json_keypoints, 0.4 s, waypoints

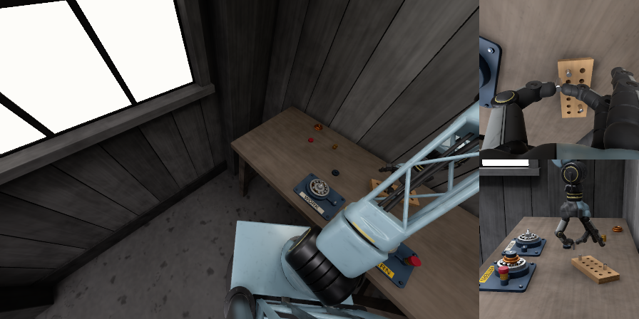R 431 -508 955, 0 -1 -100, 93 -38 0, 7, tips 0 -17 157, 30 102 173, 0 14 159, -30 105 172. Base. Camera 13 209 1689, 58 5 -81, 9 -100 0
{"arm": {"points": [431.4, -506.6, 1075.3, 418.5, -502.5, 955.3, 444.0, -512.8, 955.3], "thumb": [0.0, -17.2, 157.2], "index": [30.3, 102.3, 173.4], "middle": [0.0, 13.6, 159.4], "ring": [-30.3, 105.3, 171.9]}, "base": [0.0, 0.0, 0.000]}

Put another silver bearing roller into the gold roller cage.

{"arm": {"points": [434.5, -406.0, 1087.2, 424.7, -402.5, 967.2, 443.2, -410.0, 967.2], "thumb": [0.0, -11.0, 154.3], "index": [30.3, 101.1, 174.0], "middle": [0.0, 3.6, 154.4], "ring": [-30.3, 107.8, 170.8]}}
